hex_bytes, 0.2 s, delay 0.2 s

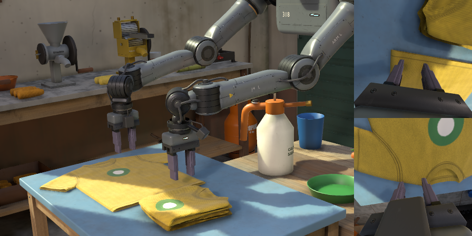R -202 514 1690, -1 100 0, -82 -1 -57, 44. L -14 514 1413, 0 100 0, -83 0 -56, 46. Base. Camera 1337, -1 24 97, 100 6 0

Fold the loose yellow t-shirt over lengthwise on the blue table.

8057FD85380080080088280680085380080080083E800800800
